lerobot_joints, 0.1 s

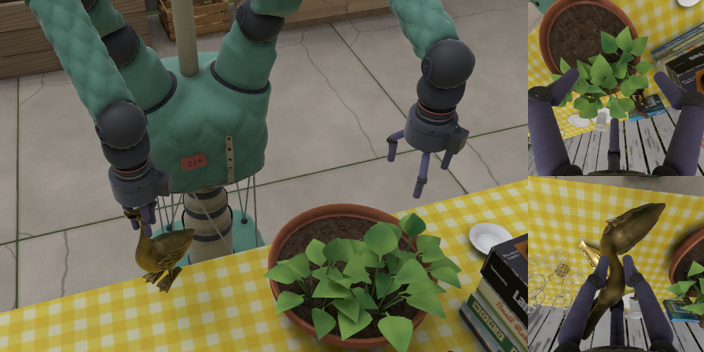R joints -3 19 11 102 -26 52 -18, 504 -197 301, 0 0 -100, -61 79 0, 23. L joints 5 30 5 72 -21 72 1, 605 310 377, 0 0 -100, 0 100 0, 102. Torso joints 255. Camera 1208 -186 1092, -68 22 -70, 31 95 0
{"right_j1.pos": -3.2, "right_j2.pos": 18.7, "right_j3.pos": 11.0, "right_j4.pos": 101.9, "right_j5.pos": -25.7, "right_j6.pos": 52.3, "right_j7.pos": -18.0, "right_grip.pos": 23, "left_j1.pos": 5.3, "left_j2.pos": 29.8, "left_j3.pos": 5.0, "left_j4.pos": 72.0, "left_j5.pos": -21.0, "left_j6.pos": 72.3, "left_j7.pos": 1.0, "left_grip.pos": 100, "t1.pos": 254.9}

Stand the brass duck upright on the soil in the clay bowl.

{"right_j1.pos": -3.7, "right_j2.pos": 17.9, "right_j3.pos": 10.3, "right_j4.pos": 101.6, "right_j5.pos": -24.9, "right_j6.pos": 53.9, "right_j7.pos": -18.6, "right_grip.pos": 0, "left_j1.pos": 5.3, "left_j2.pos": 29.8, "left_j3.pos": 5.1, "left_j4.pos": 72.1, "left_j5.pos": -21.0, "left_j6.pos": 72.2, "left_j7.pos": 1.0, "left_grip.pos": 100, "t1.pos": 255.0}
